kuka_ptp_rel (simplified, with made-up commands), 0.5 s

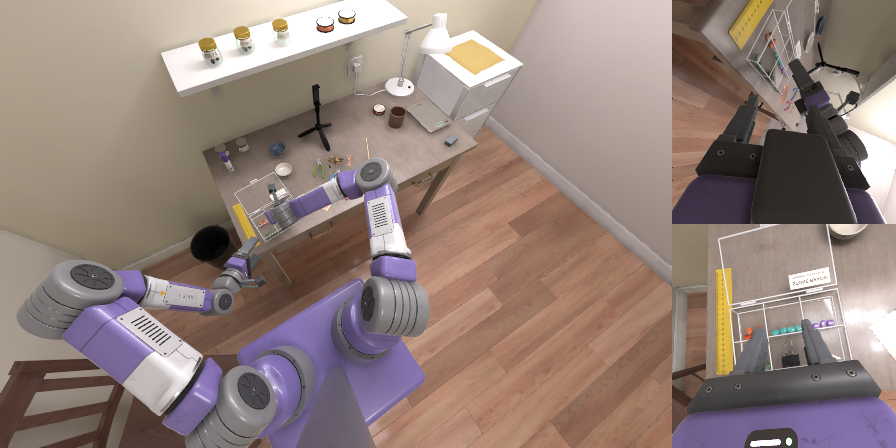R joints 34 78 47 106 40 -56 89, 562 -83 77, 61 5 -79, 8 -100 0, 48. L joints 14 55 -1 136 137 57 -118, 426 45 139, 62 -63 -46, 32 -33 89, 70. Torso joints 255. Camera 23 -33 939, 38 -23 -89, -52 -85 0

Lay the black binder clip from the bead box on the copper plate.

R: PTP_REL {A1 2.82, A2 2.02, A3 -0.81, A4 4.31, A5 -3.26, A6 -2.66, A7 1.97}
L: PTP_REL {A1 0.15, A2 0.81, A3 -0.13, A4 -0.39, A5 -0.09, A6 0.37, A7 -0.30}
SET_torso({t1 4.2})
